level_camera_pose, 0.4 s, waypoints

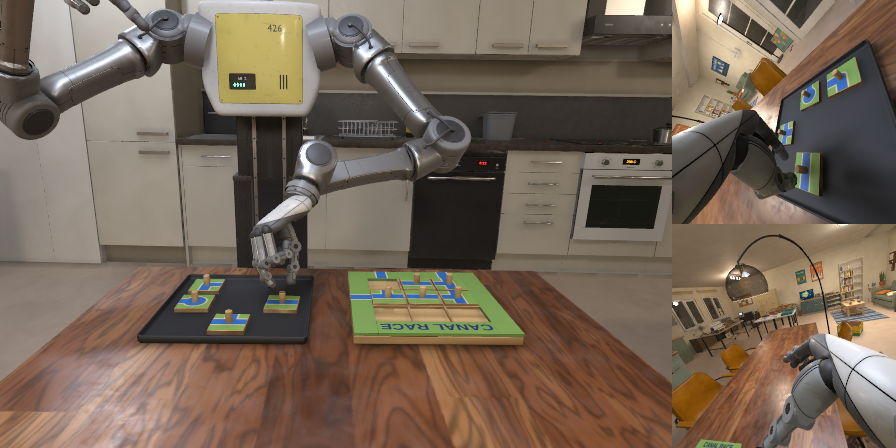R -323 -142 725, 76 62 -18, -14 -13 -98, 104, tips 9 -10 133, 25 112 135, 7 113 135, -11 113 131. L -94 294 741, 19 92 -33, 79 6 61, 11, tips 15 -31 134, 17 -70 135, 7 -47 80, -11 -43 71. Camera 351, 0 25 97, 100 -1 0
R419464431576562482486487402104t500500500i500500500m500500500r500500500 L476574435519592467579506561011t500500500i500500500m500500500r500500500

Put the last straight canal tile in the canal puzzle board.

L477577435519592467579506561007t501496500i500504500m500500499r500500499
